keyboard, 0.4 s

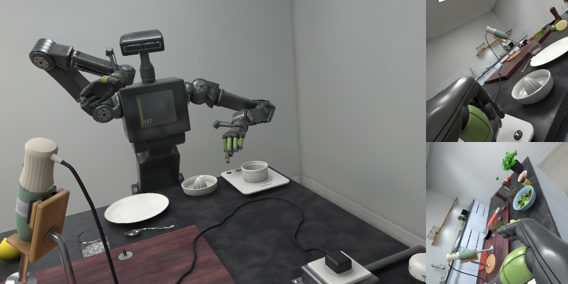R -380 119 1170, 33 2 -94, -91 26 -31, 96, tips 15 -12 123, 21 106 124, 4 106 125, -13 107 122, -28 104 102. L 3 432 1228, -17 83 -54, 26 56 78, 0, tips 21 -44 80, 18 -48 124, 6 -44 74, -10 -40 66, -22 -39 60. Camera 502, -3 28 96, 99 12 0

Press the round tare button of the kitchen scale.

L> f22 w8
